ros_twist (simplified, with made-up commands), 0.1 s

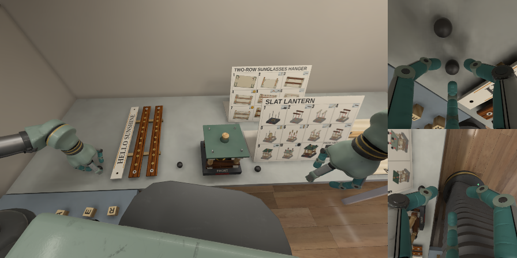R 319 -350 999, -1 0 -100, -99 13 1, 53, tips 0 -35 147, 30 17 147, -30 17 147. L 307 476 832, -1 0 -100, 100 -6 -1, 44, tips 0 30 147, 26 -15 147, -26 -15 146. Base. Head 8 50. Camera 100 11 1426, 63 9 -77, 14 -99 0

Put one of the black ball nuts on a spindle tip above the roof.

right_twist: {linear: {x: 0.000, y: 0.000, z: 0.000}, angular: {x: 0.00, y: 0.00, z: 0.00}}
right_gripper: {position: 0.053}
right_thumb: {thumb_x: 0.000, thumb_y: 0.000, thumb_z: 0.000}
right_index: {index_x: 0.000, index_y: 0.000, index_z: 0.000}
right_middle: {middle_x: 0.000, middle_y: 0.000, middle_z: 0.000}
left_twist: {linear: {x: -0.002, y: -0.002, z: -0.030}, angular: {x: 0.00, y: 0.00, z: 0.00}}
left_gripper: {position: 0.044}
left_thumb: {thumb_x: 0.000, thumb_y: 0.000, thumb_z: 0.000}
left_index: {index_x: 0.000, index_y: 0.000, index_z: 0.000}
left_middle: {middle_x: 0.000, middle_y: 0.000, middle_z: 0.000}
cmd_vel: {linear: {x: 0.000, y: 0.000}, angular: {z: 0.00}}
head: {pan: 0.00, tilt: 0.00}
